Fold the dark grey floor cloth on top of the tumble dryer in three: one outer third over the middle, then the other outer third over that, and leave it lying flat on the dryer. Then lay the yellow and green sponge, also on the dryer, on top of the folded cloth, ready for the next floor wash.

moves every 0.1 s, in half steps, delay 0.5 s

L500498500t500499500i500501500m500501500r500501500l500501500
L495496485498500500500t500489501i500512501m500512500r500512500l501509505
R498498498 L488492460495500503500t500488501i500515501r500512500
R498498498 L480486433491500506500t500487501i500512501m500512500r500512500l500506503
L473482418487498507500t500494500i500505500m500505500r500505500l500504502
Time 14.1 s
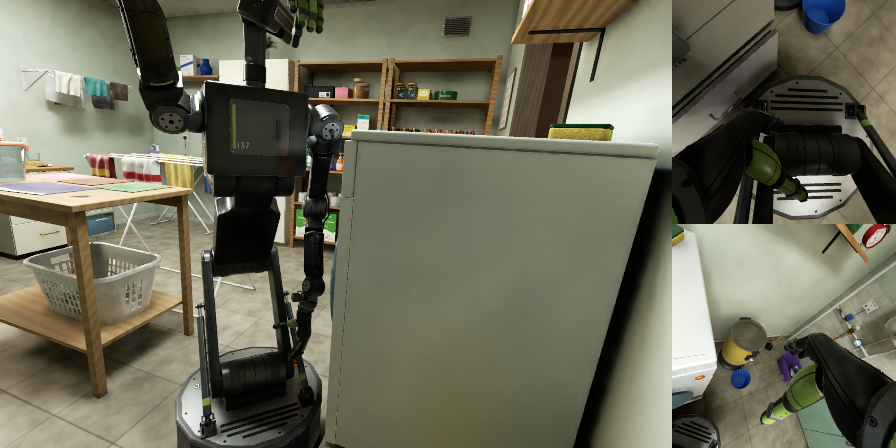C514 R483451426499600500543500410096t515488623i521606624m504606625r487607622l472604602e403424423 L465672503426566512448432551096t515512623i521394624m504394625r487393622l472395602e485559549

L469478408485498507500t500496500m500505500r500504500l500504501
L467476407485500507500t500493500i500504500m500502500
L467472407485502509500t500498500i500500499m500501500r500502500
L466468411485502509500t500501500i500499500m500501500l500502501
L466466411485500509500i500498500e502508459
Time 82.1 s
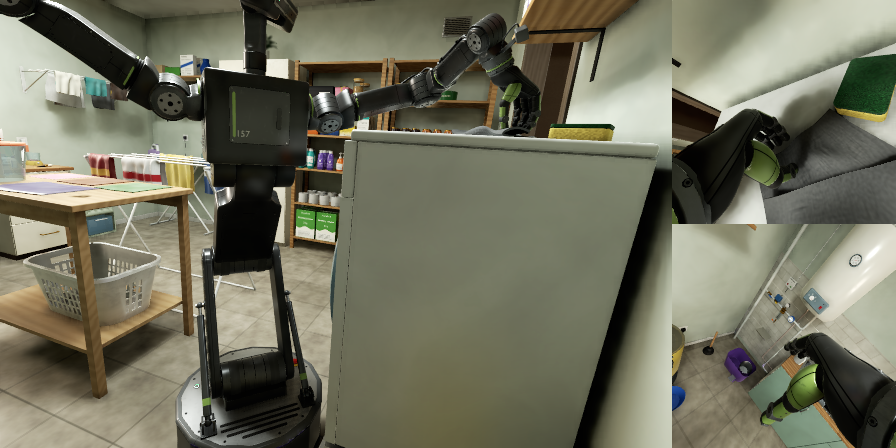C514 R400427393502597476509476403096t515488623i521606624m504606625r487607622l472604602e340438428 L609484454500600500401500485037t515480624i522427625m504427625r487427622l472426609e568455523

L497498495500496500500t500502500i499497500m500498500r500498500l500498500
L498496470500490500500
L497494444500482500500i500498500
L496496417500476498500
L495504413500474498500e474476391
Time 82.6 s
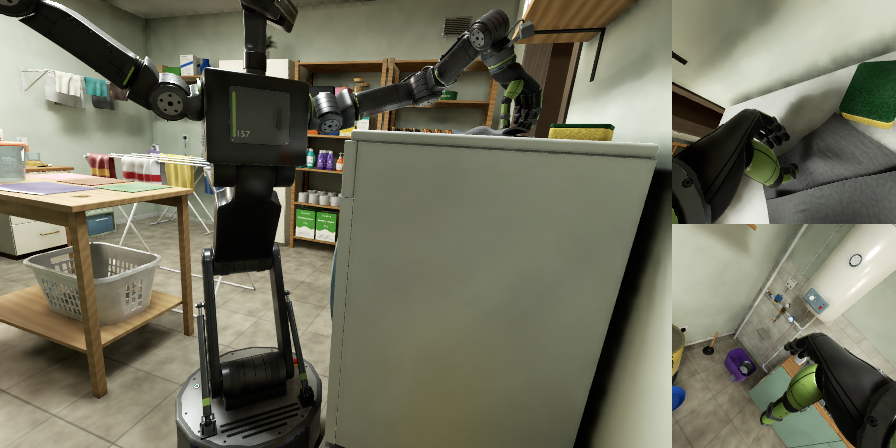C514 R400427393502597476509476403096t515488623i521606624m504606625r487607622l472604602e340438428 L610483454500600500402500482038t515480624i522427625m504427625r487426622l472424609e568454522

L495522444500482498500
L496530478500492498500
L500518500
L501502506
L499498504
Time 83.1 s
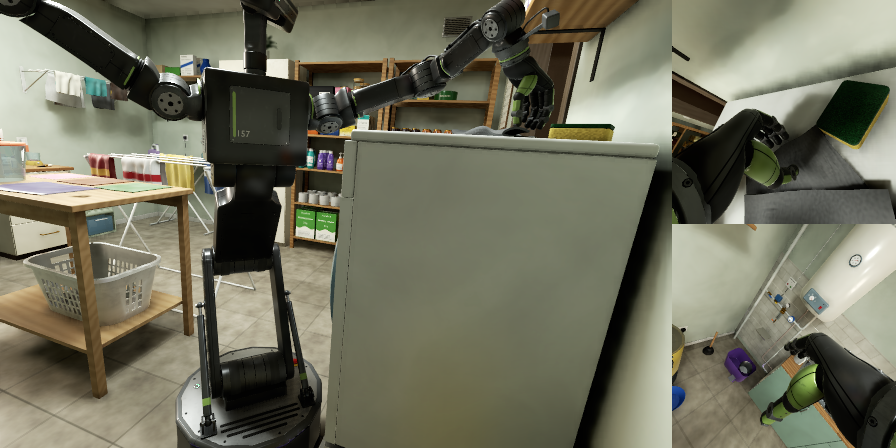C514 R400427393502597476509476403096t515488623i521606624m504606625r487607622l472604602e340438428 L609483440500600500405500468042t515482624i521425626m504425625r487424622l472422609e566450508

hold
hold
L498500500
L498504502
L499504504
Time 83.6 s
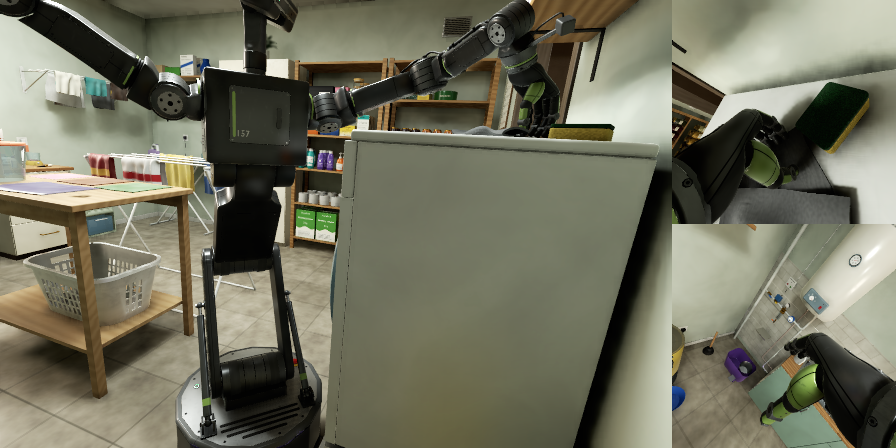C514 R400427394503597476509476403096t515488623i521606624m504606625r487607622l472604602e340438428 L609488435501600500408501462042t515482624i521425626m504425625r487424622l472422609e563450498

L499504504
L498504502
L500504502
hold
L496504501500502502500
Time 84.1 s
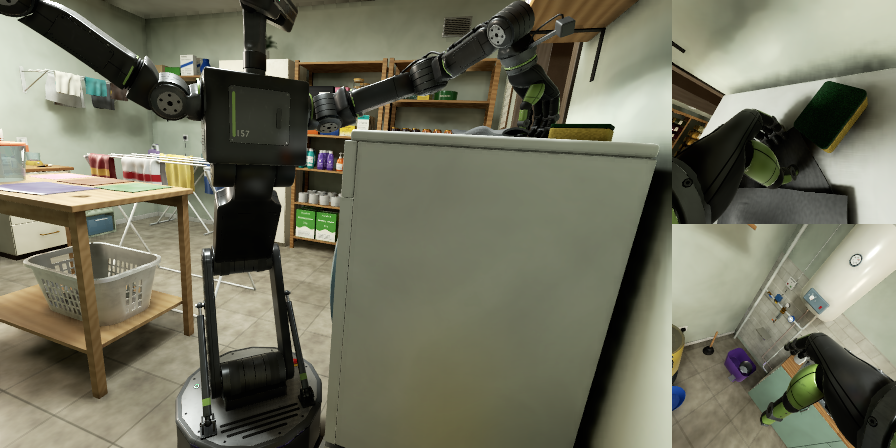C514 R400427393502597476509476403096t515488623i521606624m504606625r487607622l472604602e340438428 L609489434501600500408501462042t515482624i521425625m504425625r487424622l472422609e564451498

L490504500500508502500t500500501
L481504498500514500500i499500500m500499501
L473504497500520500500
L466504495500524502500
L466504495500526502500i500501500
